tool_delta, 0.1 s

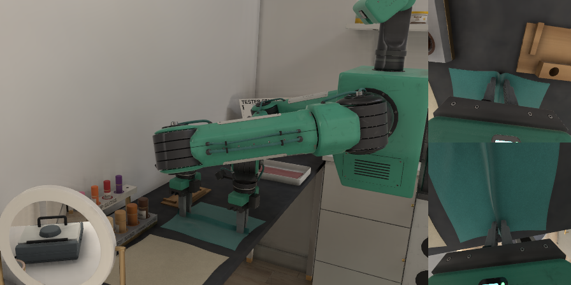R 99 554 1092, -1 100 0, 51 0 86, 9. L -76 554 1195, 0 100 0, 52 0 85, 18. Base. Camera 567, 1 26 97, 100 -3 0

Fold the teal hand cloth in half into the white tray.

R501500502500500500496 L500500502499501500491 B500500500
